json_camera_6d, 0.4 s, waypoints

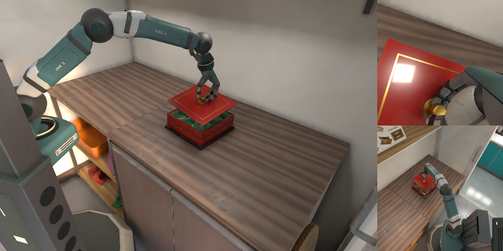R 59 -122 1032, -42 79 45, 88 24 41, 16, tips 16 30 124, 21 59 124, 4 63 125. Base. Camera 640, 1 -83 -56
{"arm": {"position": [0.059, -0.122, 1.032], "rotation": [-0.215, -0.571, 0.792, 0.881, 0.236, 0.409], "gripper": 0.016, "thumb": [0.016, 0.030, 0.124], "index": [0.021, 0.059, 0.124], "middle": [0.004, 0.063, 0.125]}, "base": [0.000, 0.000, 0.000]}

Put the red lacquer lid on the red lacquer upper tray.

{"arm": {"position": [0.057, -0.108, 1.043], "rotation": [-0.223, -0.567, 0.793, 0.871, 0.248, 0.423], "gripper": 0.000, "thumb": [0.016, 0.048, 0.119], "index": [0.020, 0.049, 0.122], "middle": [0.004, 0.052, 0.121]}, "base": [0.000, 0.000, 0.000]}
